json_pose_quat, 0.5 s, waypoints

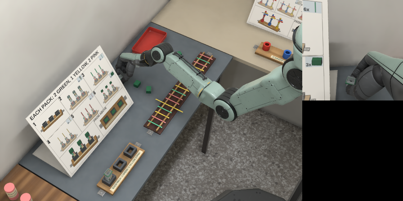R 773 -138 51, 26 42 -87, 84 -54 0, 3, tips 19 39 148, 21 69 150, 8 52 84, -13 48 74. Base. Camera 132 928 1449, 26 -57 -78, -90 -43 1
{"arm": {"position": [0.773, -0.138, 0.051], "rotation": [0.124, -0.848, -0.464, -0.224], "gripper": 0.003, "thumb": [0.019, 0.039, 0.148], "index": [0.021, 0.069, 0.150], "middle": [0.008, 0.052, 0.084], "ring": [-0.013, 0.048, 0.074]}, "base": [0.000, 0.000, 0.000]}

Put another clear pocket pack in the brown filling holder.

{"arm": {"position": [0.773, -0.138, 0.060], "gripper": 0.000, "thumb": [0.020, 0.047, 0.146], "index": [0.022, 0.061, 0.147], "middle": [0.008, 0.052, 0.077], "ring": [-0.013, 0.050, 0.069]}}
